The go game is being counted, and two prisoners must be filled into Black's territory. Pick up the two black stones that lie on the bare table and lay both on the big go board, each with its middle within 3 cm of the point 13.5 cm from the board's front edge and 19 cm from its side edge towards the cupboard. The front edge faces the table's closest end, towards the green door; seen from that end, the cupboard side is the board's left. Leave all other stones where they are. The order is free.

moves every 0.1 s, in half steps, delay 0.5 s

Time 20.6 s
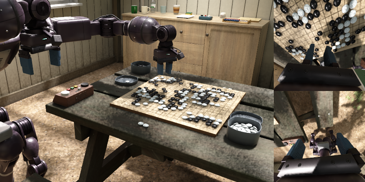C522 R428565454500600499446499416094e371532391 L533602551500600500408500461030e464557605

done
